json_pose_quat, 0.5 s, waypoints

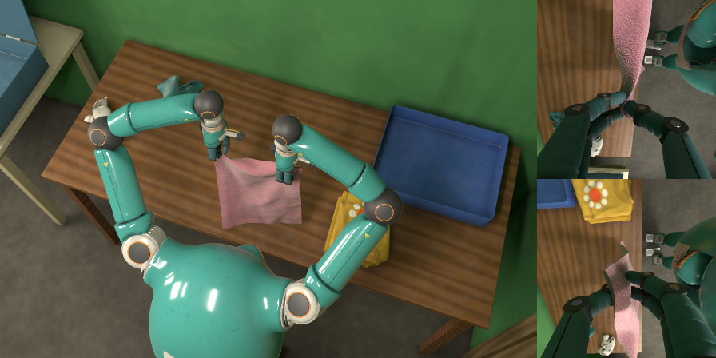R 355 -83 467, 1 -1 -100, -100 0 -1, 0, tips 0 -6 143, 12 6 145, -12 7 145. L 359 125 468, -1 0 -100, -100 -1 1, 0, tips 0 5 143, 12 -8 145, -12 -9 146. Base. Camera -292 -304 1775, 42 18 -89, 34 -94 -3
{"right": {"position": [0.355, -0.083, 0.467], "rotation": [0.002, -0.705, 0.709, -0.006], "gripper": 0.000, "thumb": [0.000, -0.006, 0.143], "index": [0.012, 0.006, 0.145], "middle": [-0.012, 0.007, 0.145]}, "left": {"position": [0.359, 0.125, 0.468], "rotation": [0.002, 0.709, -0.705, -0.002], "gripper": 0.000, "thumb": [0.000, 0.005, 0.143], "index": [0.012, -0.008, 0.145], "middle": [-0.012, -0.009, 0.146]}, "base": [0.000, 0.000, 0.000]}

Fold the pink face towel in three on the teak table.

{"right": {"position": [0.336, -0.084, 0.449], "rotation": [0.002, -0.706, 0.708, -0.006], "thumb": [0.000, 0.011, 0.133], "index": [0.012, -0.008, 0.138], "middle": [-0.012, -0.006, 0.138]}, "left": {"position": [0.339, 0.127, 0.451], "rotation": [0.002, 0.708, -0.706, -0.002], "thumb": [0.000, -0.012, 0.133], "index": [0.012, 0.006, 0.138], "middle": [-0.012, 0.009, 0.138]}}
